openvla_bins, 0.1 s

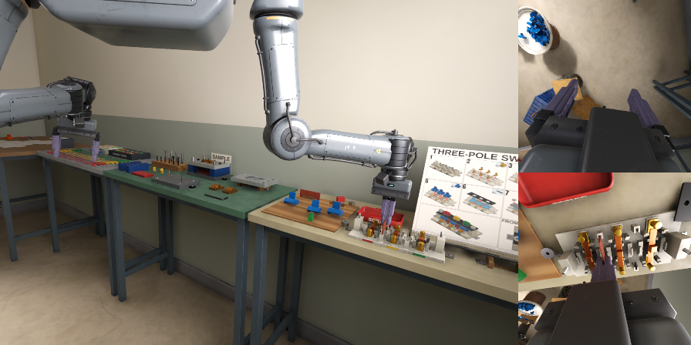R 372 138 787, -7 98 18, 83 16 -53, 2. L -598 -56 879, -26 92 29, 89 11 44, 94. Base. Camera 334, 5 -98 -21

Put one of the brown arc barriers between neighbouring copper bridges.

128 128 129 128 128 128 0 128 128 128 128 128 128 255 128 128 128
